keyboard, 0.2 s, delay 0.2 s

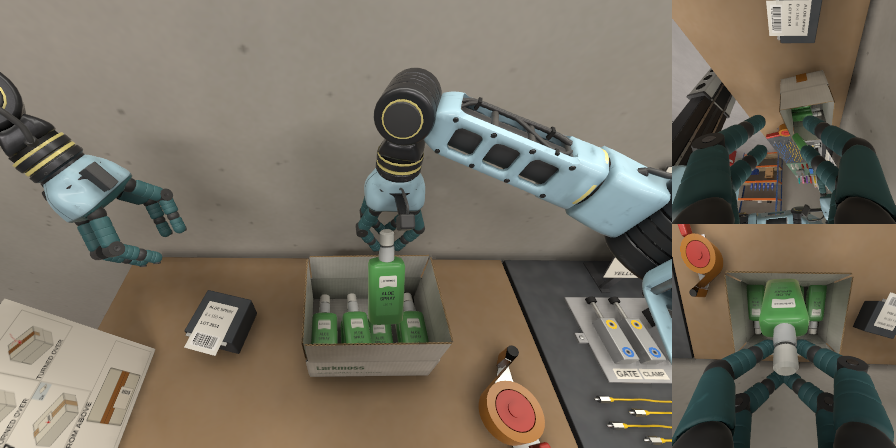R 82 393 316, 0 100 -5, -100 0 -3, 18, tips 19 -16 130, 19 18 130, -19 4 130, -19 -5 130. L -253 338 262, 48 87 -13, 26 1 97, 38, tips 19 27 131, 19 -27 132, -19 -27 131, -19 27 131. Base. Head 0 49. Camera 756, 0 75 66, 100 0 0

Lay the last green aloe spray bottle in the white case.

R> a3 x15 L> a3 B 1 -1 -0.1
